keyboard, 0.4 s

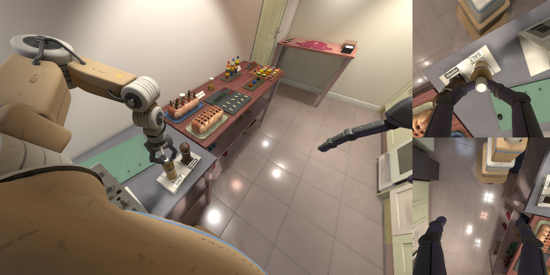R 324 238 148, 0 100 0, -87 0 50, 126, tips 0 -74 146, 0 74 147. L -168 496 314, 0 100 0, -90 0 -44, 18, tips 0 18 145, 0 -16 146. Base. Head 30 48. Camera 677, 0 75 67, 100 0 0

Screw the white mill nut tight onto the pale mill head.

L> d1 s1 e48 x15
